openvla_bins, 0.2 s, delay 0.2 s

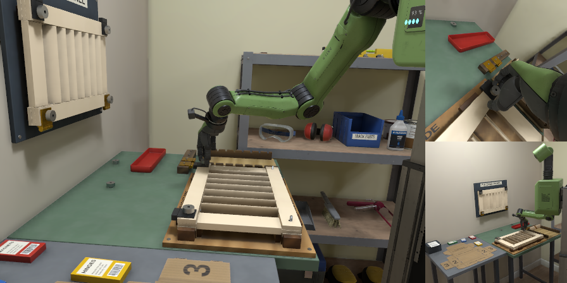R -24 57 1035, -4 98 21, -23 -21 95, 40, tips 15 20 125, 24 74 126, 6 74 125, -10 40 66. Base. Camera 364, 4 -97 -23

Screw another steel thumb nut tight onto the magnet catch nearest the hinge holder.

132 128 128 129 130 127 96 128 128 128 128 128 128 128 128 127 128 128 128 128 128 128
